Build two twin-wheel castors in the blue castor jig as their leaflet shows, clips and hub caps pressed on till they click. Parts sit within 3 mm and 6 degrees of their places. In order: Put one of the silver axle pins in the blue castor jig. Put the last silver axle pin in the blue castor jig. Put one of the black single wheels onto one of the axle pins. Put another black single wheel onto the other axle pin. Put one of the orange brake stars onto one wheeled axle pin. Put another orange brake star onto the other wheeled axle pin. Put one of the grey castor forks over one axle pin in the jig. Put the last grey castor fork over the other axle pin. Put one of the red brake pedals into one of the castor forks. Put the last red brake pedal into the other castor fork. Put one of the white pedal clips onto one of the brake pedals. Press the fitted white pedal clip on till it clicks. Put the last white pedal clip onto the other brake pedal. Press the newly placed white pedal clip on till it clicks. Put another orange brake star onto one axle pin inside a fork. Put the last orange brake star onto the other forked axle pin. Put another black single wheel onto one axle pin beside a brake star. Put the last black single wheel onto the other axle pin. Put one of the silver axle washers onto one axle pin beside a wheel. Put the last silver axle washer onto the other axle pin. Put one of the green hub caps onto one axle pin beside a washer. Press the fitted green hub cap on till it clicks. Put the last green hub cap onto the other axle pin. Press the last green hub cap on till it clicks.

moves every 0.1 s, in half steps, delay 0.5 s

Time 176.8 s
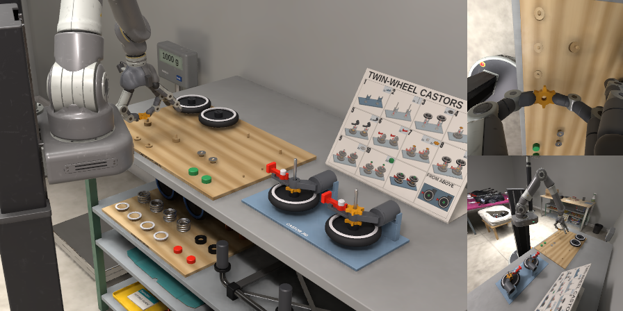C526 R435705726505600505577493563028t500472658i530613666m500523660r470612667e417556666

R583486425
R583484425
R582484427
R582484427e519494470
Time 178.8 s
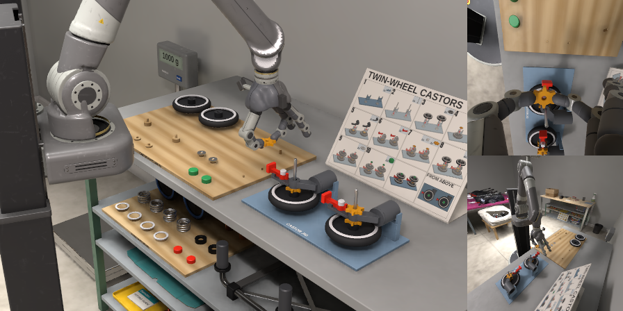C526 R525687643504600504577494563028t500472657i530611667m500523660r470610668e452550629

hold
hold
R498510501
R496520499
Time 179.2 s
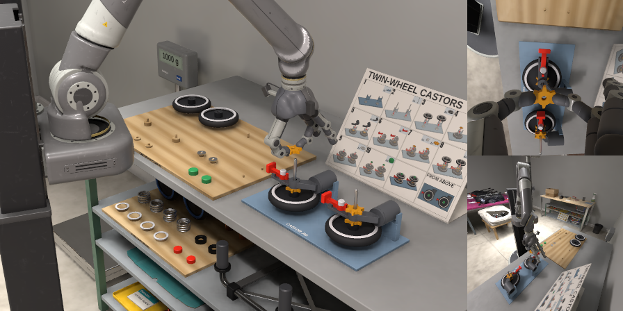C526 R539687630504600504577494563028t500472657i530611667m500523660r470610668e461554626

R496522499
R498524499
R500534500e520514512
R500546500
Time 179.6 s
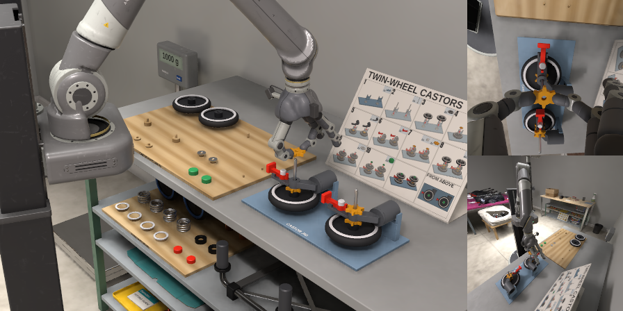C526 R541687629505600504577494563028t500472657i530611667m500523660r470610668e462554626

R500550500
R500546500500500500500
R500534500
R500522500
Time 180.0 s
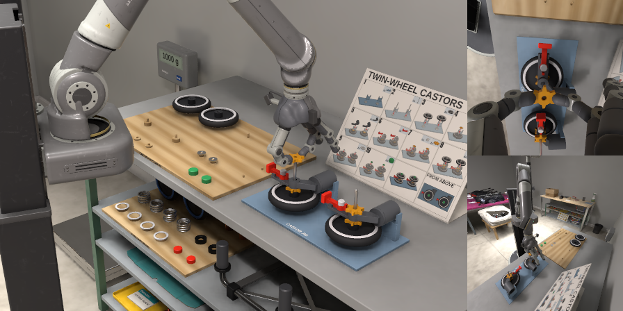C526 R540691629505600504577494563028t500472657i530611667m500523660r470610668e464556626

R500510500
hold
hold
R500498500t500501500m500498499
